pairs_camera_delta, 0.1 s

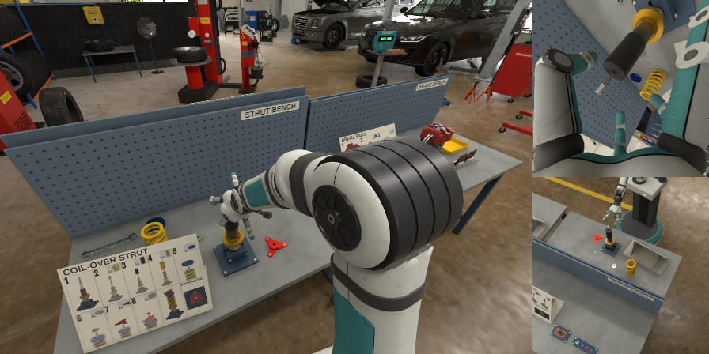R -118 110 831, -30 24 92, -91 23 -35, 103, tips 0 -60 147, 113 -37 129, 35 48 147, -35 48 147, -112 -36 130. Base. Head -17 37. Camera 943, 0 -79 -61

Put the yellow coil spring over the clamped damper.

position x=+0 y=-2 z=-2 grip=+1 thumb thumb_x=+0 thumb_y=+0 thumb_z=+0 index index_x=+0 index_y=+0 index_z=+0 middle middle_x=+0 middle_y=+0 middle_z=+0 ring ring_x=+0 ring_y=+0 ring_z=+0 little little_x=+1 little_y=+0 little_z=+0 | base forward=+0 left=+0 turn_left=+0.0
